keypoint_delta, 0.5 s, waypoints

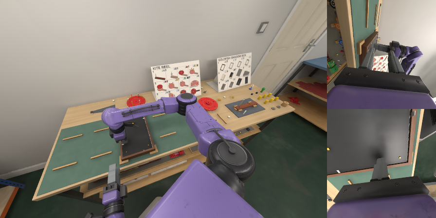R -221 568 309, 0 100 -1, 32 -1 -95, 0. L -217 533 151, -31 8 95, -3 -100 8, 40. Base. Head -43 45. Camera 623, 0 71 71, 100 0 0

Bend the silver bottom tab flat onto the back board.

R566494467501500499501500499 L500500500 B500500500 E500500
